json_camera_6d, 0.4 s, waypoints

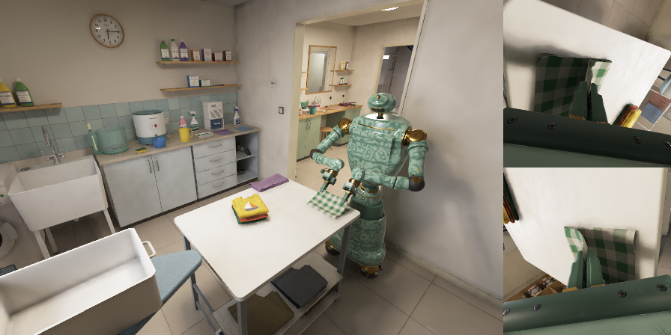R 475 158 1553, -51 86 -7, 60 41 69, 3. L 567 216 1431, -52 85 -7, -59 -41 -69, 3. Base. Camera 1637, -2 -92 -40
{"right": {"position": [0.475, 0.158, 1.553], "rotation": [-0.620, -0.312, 0.719, 0.596, 0.408, 0.691], "gripper": 0.003}, "left": {"position": [0.567, 0.216, 1.431], "rotation": [0.620, 0.318, -0.717, -0.590, -0.414, -0.693], "gripper": 0.003}, "base": [0.000, 0.000, 0.000]}

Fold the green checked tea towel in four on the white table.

{"right": {"position": [0.484, 0.173, 1.567], "rotation": [-0.620, -0.313, 0.719, 0.581, 0.432, 0.690], "gripper": 0.001}, "left": {"position": [0.576, 0.230, 1.444], "rotation": [0.620, 0.317, -0.718, -0.578, -0.435, -0.691], "gripper": 0.001}, "base": [0.000, 0.000, 0.000]}
